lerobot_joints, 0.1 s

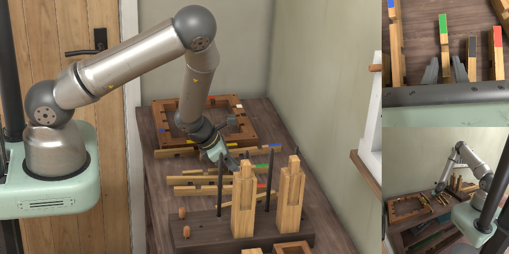R joints 9 56 32 128 36 -48 144, 525 130 22, 62 0 -79, 0 -100 0, 26. Torso joints 584. Base. Camera 157 -1336 1041, 14 85 -51, 99 -15 1
{"j1.pos": 9.4, "j2.pos": 56.0, "j3.pos": 32.1, "j4.pos": 127.7, "j5.pos": 36.3, "j6.pos": -47.9, "j7.pos": 144.2, "grip.pos": 24, "t1.pos": 583.7, "forward.pos": 0.0, "left.pos": 0.0, "turn_left.pos": 0.0}

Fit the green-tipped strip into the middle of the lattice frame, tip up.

{"j1.pos": 9.4, "j2.pos": 56.0, "j3.pos": 32.1, "j4.pos": 127.7, "j5.pos": 36.2, "j6.pos": -48.0, "j7.pos": 144.2, "grip.pos": 24, "t1.pos": 583.7, "forward.pos": 0.0, "left.pos": -0.2, "turn_left.pos": 0.0}
